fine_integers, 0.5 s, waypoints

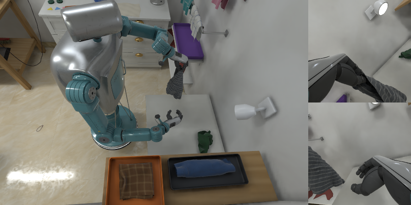R 508 -73 166, -6 91 -42, 99 9 6, 30, tips 15 24 124, 21 69 125, 4 70 125. L 503 123 352, 26 4 -97, -96 -13 -26, 0, tips 14 -40 125, 20 -50 126, 4 -47 126. Base. Camera 389 -573 1079, -2 51 -86, 98 16 8
50790,-7289,16556,-14187,-16203,-9743,3008,1518,2446,12412,2117,6926,12513,410,6982,12534,50345,12307,35203,-22068,19268,-2531,0,1447,-3952,12499,1964,-5047,12560,432,-4691,12554,0,0,0

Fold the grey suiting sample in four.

50789,-7288,16557,-14186,-16203,-9745,3019,1532,2454,12398,2114,6934,12511,412,6990,12531,50344,12308,35208,-22071,19267,-2529,0,1690,-5966,11729,1955,-3801,12073,476,-4098,12222,10,-9,-3
